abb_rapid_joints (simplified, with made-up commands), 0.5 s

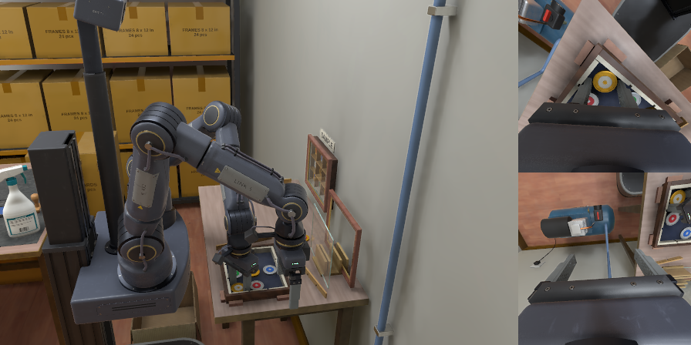R joints -3 13 -25 101 -15 61 -14, 399 -380 202, 0 0 -100, 0 100 0, 110. L joints -39 64 15 97 -42 43 120, 320 -144 19, 0 0 -100, -57 82 0, 47. Torso joints 516. Base. Camera 179 -1153 876, 17 89 -43, 98 -18 1
T_ROB_R: MoveAbsJ [-3.1,12.6,-25.0,101.2,-15.4,60.9,-14.3], v10, fine, tool0;
T_ROB_R: g_MoveTo 110.0;
T_ROB_L: MoveAbsJ [-39.0,64.5,15.4,97.1,-41.7,43.3,119.5], v10, fine, tool0;
T_ROB_L: g_MoveTo 47.3;
Set_torso [515.7];
Set_base [0.0,0.0,0.0];

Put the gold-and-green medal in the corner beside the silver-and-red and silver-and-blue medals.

T_ROB_L: MoveAbsJ [-37.3,59.6,16.9,97.6,-39.6,47.4,116.2], v80, fine, tool0;
